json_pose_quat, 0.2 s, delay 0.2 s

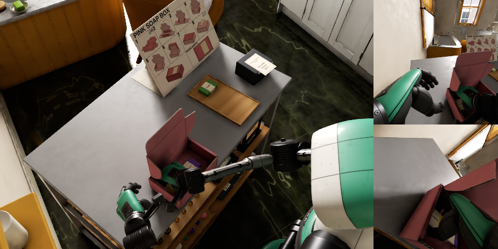R 563 48 765, 0 -21 -98, 100 0 0, 46, tips 15 15 125, 22 77 126, 4 77 126, -12 72 121, -27 75 109. L 556 187 929, 8 -64 -76, -100 -1 -10, 47, tips 15 -16 125, 21 -78 125, 4 -78 126, -12 -78 122, -27 -80 109. Base. Camera 172 475 1904, 36 -47 -81, -80 -60 -1
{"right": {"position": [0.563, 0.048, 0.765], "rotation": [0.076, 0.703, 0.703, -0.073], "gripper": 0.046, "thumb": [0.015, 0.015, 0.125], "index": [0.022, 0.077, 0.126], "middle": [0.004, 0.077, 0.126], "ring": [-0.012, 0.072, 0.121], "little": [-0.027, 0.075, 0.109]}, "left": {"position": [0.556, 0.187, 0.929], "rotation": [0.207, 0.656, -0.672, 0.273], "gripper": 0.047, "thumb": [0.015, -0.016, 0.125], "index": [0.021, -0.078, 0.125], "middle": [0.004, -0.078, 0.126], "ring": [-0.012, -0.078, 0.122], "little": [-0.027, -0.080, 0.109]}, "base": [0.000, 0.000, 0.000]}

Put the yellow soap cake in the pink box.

{"right": {"position": [0.563, 0.048, 0.764], "rotation": [0.073, 0.703, 0.703, -0.073], "gripper": 0.053, "thumb": [0.015, 0.010, 0.125], "index": [0.022, 0.082, 0.126], "middle": [0.004, 0.082, 0.126], "ring": [-0.012, 0.079, 0.121], "little": [-0.027, 0.082, 0.109]}, "left": {"gripper": 0.046, "middle": [0.004, -0.077, 0.125], "little": [-0.028, -0.079, 0.109]}}
